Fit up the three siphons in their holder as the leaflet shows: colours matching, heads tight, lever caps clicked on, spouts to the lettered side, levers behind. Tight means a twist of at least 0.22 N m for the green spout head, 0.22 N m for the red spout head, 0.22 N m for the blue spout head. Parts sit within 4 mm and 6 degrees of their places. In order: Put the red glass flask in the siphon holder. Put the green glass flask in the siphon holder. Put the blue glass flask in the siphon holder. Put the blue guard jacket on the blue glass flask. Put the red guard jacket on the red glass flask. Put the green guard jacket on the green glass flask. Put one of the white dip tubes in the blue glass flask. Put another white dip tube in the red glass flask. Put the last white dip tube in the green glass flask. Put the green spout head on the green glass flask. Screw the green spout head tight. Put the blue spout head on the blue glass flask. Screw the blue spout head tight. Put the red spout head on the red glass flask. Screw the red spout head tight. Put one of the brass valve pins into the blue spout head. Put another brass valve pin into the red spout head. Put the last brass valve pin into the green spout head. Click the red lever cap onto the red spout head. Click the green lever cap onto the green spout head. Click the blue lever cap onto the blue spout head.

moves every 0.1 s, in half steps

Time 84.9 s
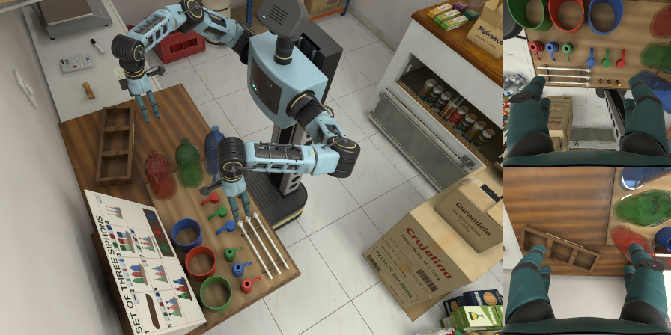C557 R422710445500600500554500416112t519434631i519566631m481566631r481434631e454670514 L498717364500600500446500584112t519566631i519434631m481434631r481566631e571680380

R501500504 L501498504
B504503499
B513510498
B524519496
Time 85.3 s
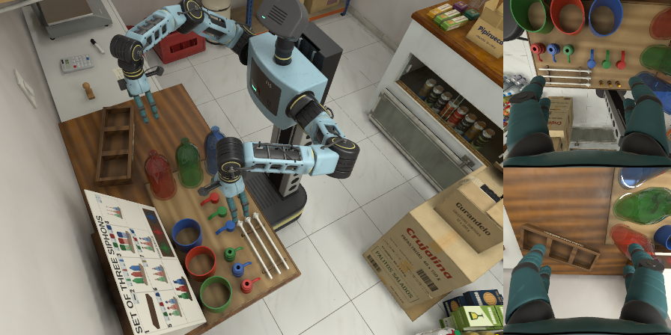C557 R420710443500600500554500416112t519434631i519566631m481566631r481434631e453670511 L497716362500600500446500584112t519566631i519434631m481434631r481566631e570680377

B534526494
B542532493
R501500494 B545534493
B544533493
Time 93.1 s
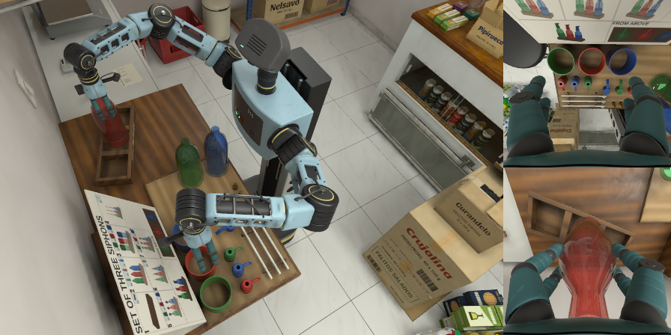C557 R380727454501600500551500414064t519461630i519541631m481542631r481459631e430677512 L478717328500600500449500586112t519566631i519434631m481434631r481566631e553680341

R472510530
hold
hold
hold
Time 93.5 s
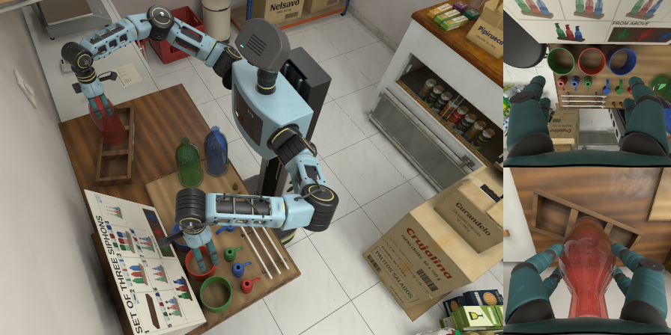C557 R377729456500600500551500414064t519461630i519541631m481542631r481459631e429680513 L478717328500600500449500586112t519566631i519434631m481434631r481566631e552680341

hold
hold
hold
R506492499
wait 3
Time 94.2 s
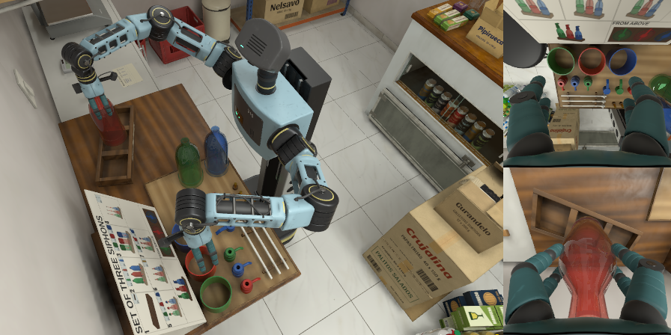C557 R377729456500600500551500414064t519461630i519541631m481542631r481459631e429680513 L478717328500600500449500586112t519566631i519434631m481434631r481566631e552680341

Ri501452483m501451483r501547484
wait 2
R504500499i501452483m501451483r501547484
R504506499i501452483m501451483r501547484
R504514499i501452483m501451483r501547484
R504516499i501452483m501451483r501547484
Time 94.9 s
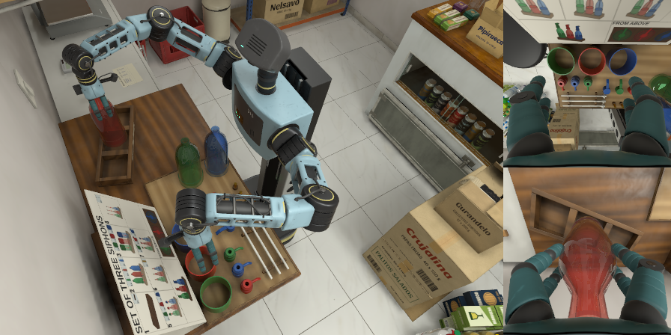C557 R377730456500600500551500414064t519461630i519541631m481542631r481459631e428680513 L478717328500600500449500586112t519566631i519434631m481434631r481566631e552680341

R504520501i501452483m501451483r501547484
R504518501t499531493i501452483m501451483r501547484
R504512501i501452483m501451483r501547484
Ri502452483m502451483r502547484
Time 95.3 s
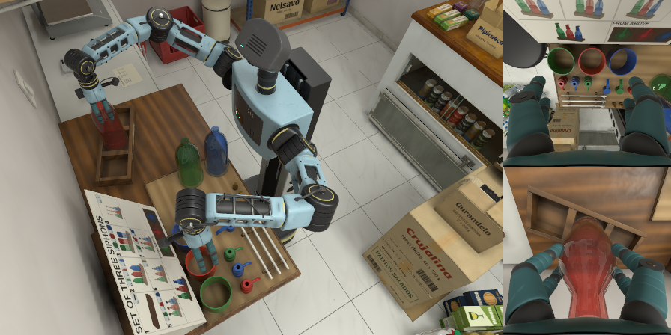C557 R377734456500600500551500414064t519461630i519541631m481542631r481459631e428682514 L478717328500600500449500586112t519566631i519434631m481434631r481566631e552680341

Ri502452483m502451483r502547484
Ri502452483m502451483r502547484
Ri502452483m502451483r502547484
Ri502452483m502451483r502547484
R504502501i502452483m502451483r502547484
R504516501i502452483m502451483r502547484
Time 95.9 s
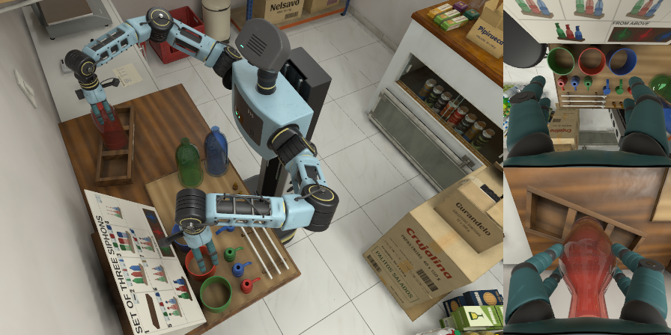C557 R377735456500600500551500414064t519461630i519541631m481542631r481459631e428682514 L478717328500600500449500586112t519566631i519434631m481434631r481566631e552680341

R505528503i502452483m502451483r502547484
R502528502i502452483m502451483r502547484
R502526502t499516498i501474496m501474496r501526496
R504516501t501500500i500501500m500501500r500501500
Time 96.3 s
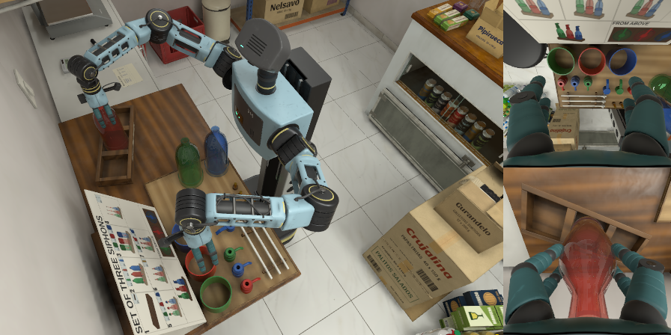C557 R377741456500600500551500414065t519460630i519541631m481542631r481459631e427684515 L478717328500600500449500586112t519566631i519434631m481434631r481566631e552680341

R504506501t500498500i500502500m500502500r500498500
Rt500496500i500504500m500504500r500496500
Rt499493500i500506500m500506500r500494500
Rt499493500i500506500m500506500r500494500
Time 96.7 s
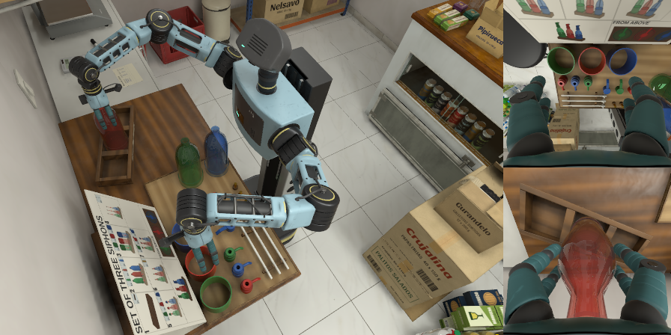C557 R378741456500600500551500414074t519455630i519546631m481546631r481455631e427684515 L479717328500600500449500586112t519566631i519434631m481434631r481566631e552680341

Rt500496501i500502500m500501500r500497500
Rt500500501
Rr500501500
Rt500501500
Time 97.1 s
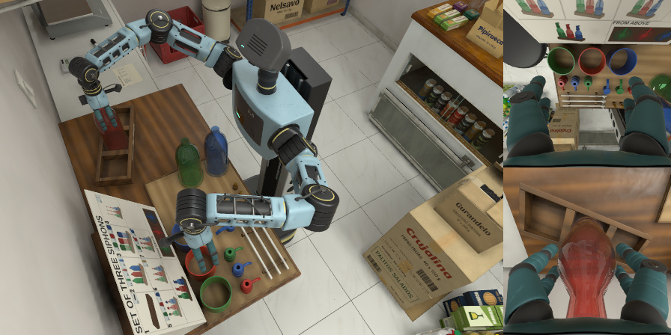C557 R378742456500600500551500414080t519452631i519548631m481548631r481452631e427684515 L479717328500600500449500586112t519566631i519434631m481434631r481566631e552680341

hold
R501500504
hold
hold
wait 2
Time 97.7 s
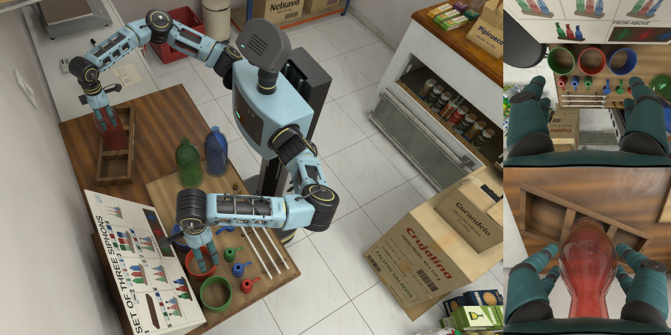C557 R377742456500600500551500414079t519452631i519548631m481548631r481452631e427684515 L479717328500600500449500586112t519566631i519434631m481434631r481566631e552680341

R502472502t500498500i500502500m500502500r500498500
R509446505
R534424513
R566416520
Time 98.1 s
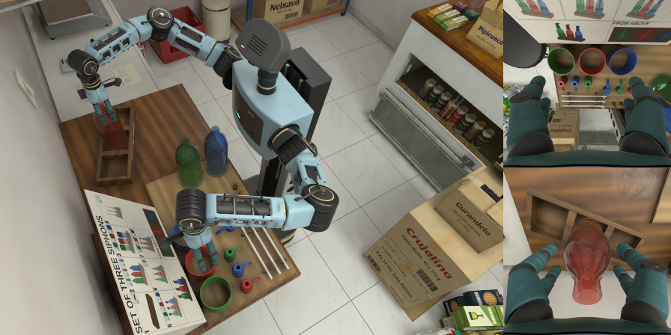C557 R380734457500600500551500414083t519451631i519549631m481549631r481451631e428682516 L478717328500600500449500586112t519566631i519434631m481434631r481566631e552680341

R592418519
R611424512e534466550
R619434500
R625442487
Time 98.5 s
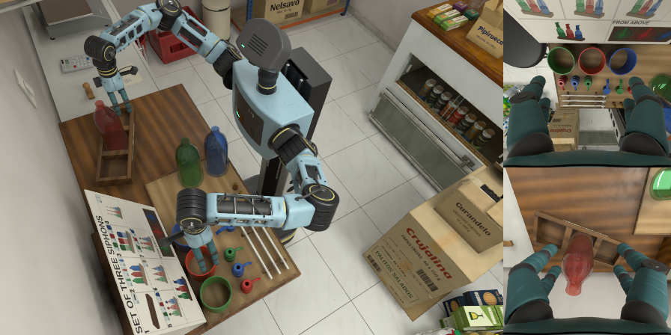C557 R397722458499600500551500414083t519451631i519550631m481549631r481450631e433677525 L479717329500600500449500586112t519566631i519434631m481434631r481566631e552680341

R628450475
R628456466
R629462458
R628468450
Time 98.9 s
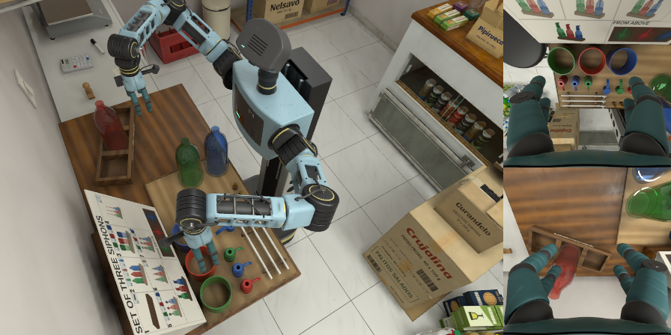C557 R417715452499600500551501414083t519451631i519550631m481549631r481450631e437672526 L479717328500600500449500586112t519566631i519434631m481434631r481566631e552680341

R627476442e521458463
R624482437
R621488429
R616496424
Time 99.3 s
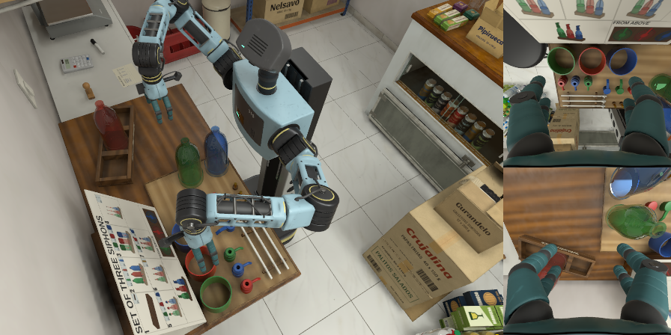C557 R437712441499600501551501414083t519451631i519550631m481549631r481450631e440665519 L479717328500600500449500586112t519566631i519434631m481434631r481566631e552680341

R609506419
R600514414
R587520418
R572522426
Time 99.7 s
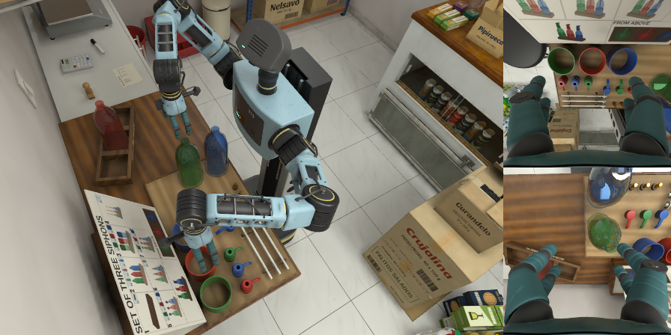C557 R452714428499600501551502414083t519451631i519550631m481549631r481450631e444660505 L479717328500600500449500586112t519566631i519434631m481434631r481566631e552680341

R552520442
R536518456
R520512475
hold
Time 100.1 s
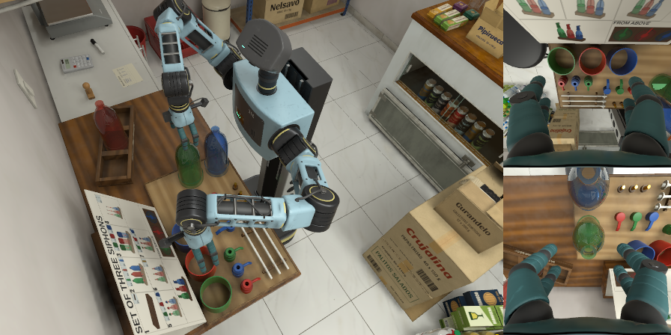C557 R458716420500600501551501414083t519451631i519550631m481549631r481450631e445659496 L479717328500600500449500586112t519566631i519434631m481434631r481566631e552680341

hold
hold
hold
R500520502
R500544502
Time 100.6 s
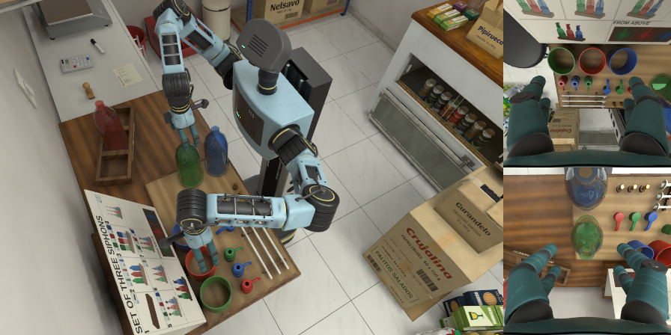C557 R458718420500600500551500414083t519451631i519550631m481549631r481450631e445659496 L479717328500600500449500586112t519566631i519434631m481434631r481566631e552680341

R498570502
R499586504e488512490
R501592504498500500500e488514486
R501592504
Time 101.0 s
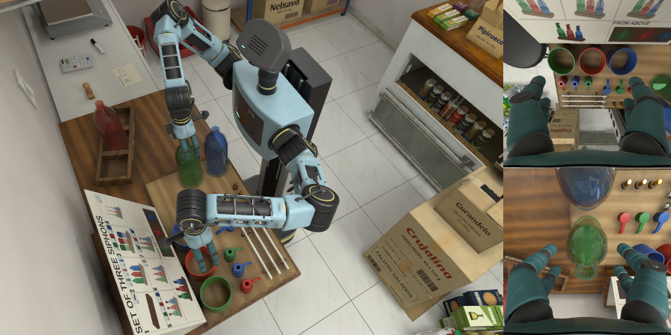C557 R457732420500600500551500414083t519451631i519550631m481549631r481450631e443661494 L479717328500600500449500586112t519566631i519434631m481434631r481566631e552680341

R503580504
R503562504t500505500i500496500m500496500r500505500
R501540504
R501520504t500505500i500496500m500496500r500505500
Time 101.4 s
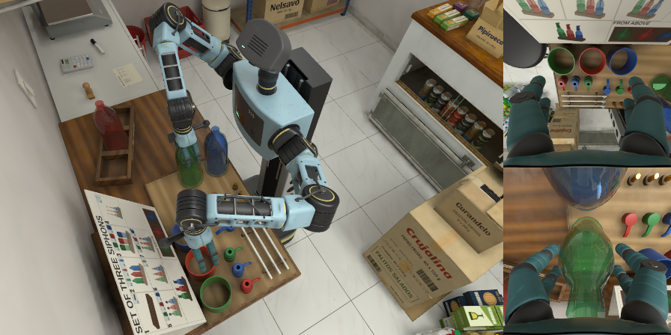C557 R458742420500600500551500414076t519455631i519547631m481547631r481454631e442663491 L479717328500600500449500586112t519566631i519434631m481434631r481566631e552680341

Rt500505500i500496500m500496500r500505500
Rt500505500i500496500m500496500r500505500
Rt500499500i500496500m500496500r500501500
Ri500496500m500496500r500499500
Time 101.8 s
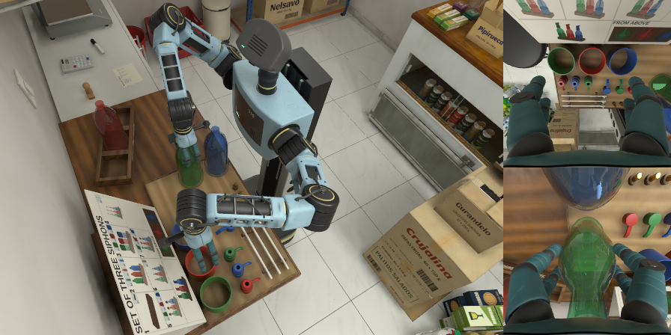C557 R458742420500600500551500414071t519456631i519543631m481544631r481456631e441663491 L479717328500600500449500586112t519566631i519434631m481434631r481566631e552680341

Rt500501500i500500499m500500499r500501500
Rt500514499i500482499m500482499r500520499
Rt500527496i500464492m500464492r500539492
Rt500534492i500451484m500451484r500551483
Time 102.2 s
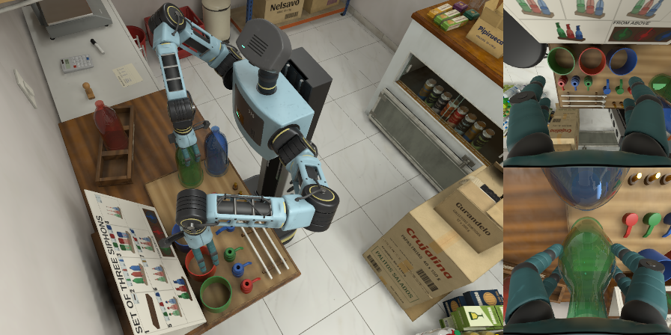C557 R457742420500600500551500414065t519460631i519541631m481541631r481459631e441663491 L479717328500600500449500586112t519566631i519434631m481434631r481566631e552680341

Rr500549483
Ri500452483m500451483
R498490502
R492474503
R470458504
R438444507
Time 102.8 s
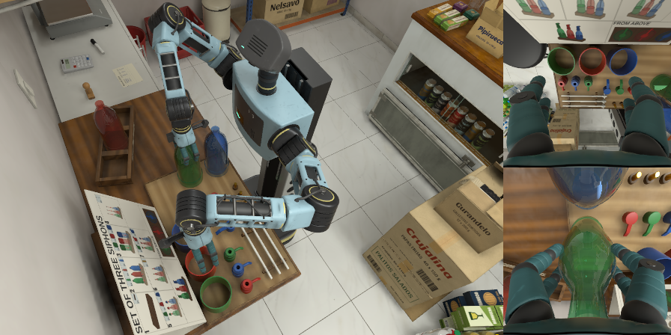C557 R456740420500600500551500414064t519460631i519541631m481541631r481459631e441663493 L479717328500600501449500586112t519566631i519434631m481434631r481566631e552680341

R408442510
R386438511
R376442513
R370448511
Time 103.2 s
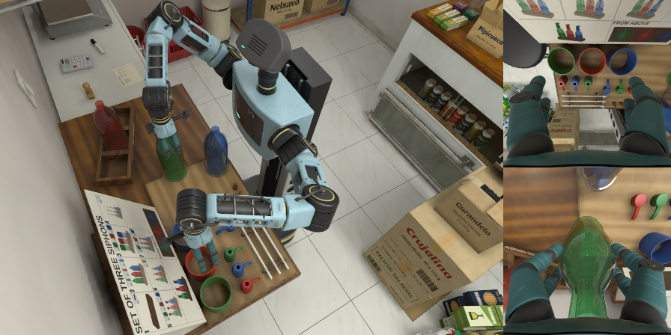C557 R439731421501600500551500414064t519460631i519541631m481541631r481459631e438665497 L478717328500600500449500586112t519566631i519434631m481434631r481566631e552680341

R371456513
R369462514
R367470514
R366476512
